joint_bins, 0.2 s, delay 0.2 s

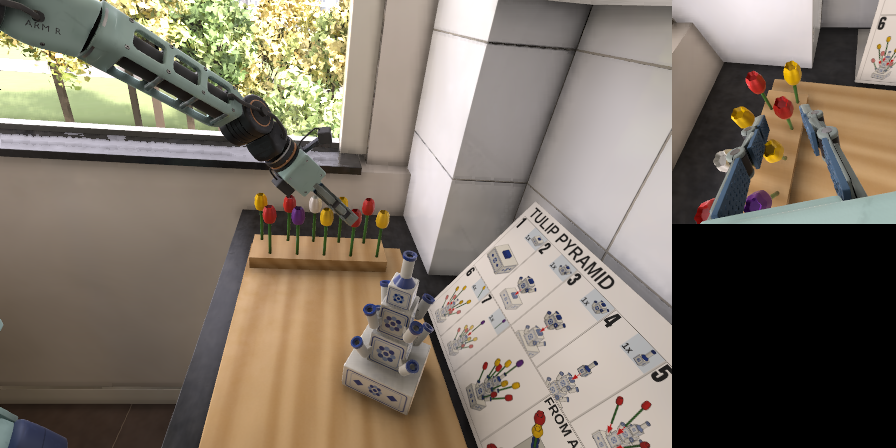R joints -12 31 8 93 -44 17 -132, 723 183 1089, 69 8 -72, 13 -99 1, 46. Torso joints 389. Base. Camera 447 -464 1468, 33 80 -51, 94 -34 8

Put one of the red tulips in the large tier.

128 131 127 126 127 126 128 84 128 128 128 128
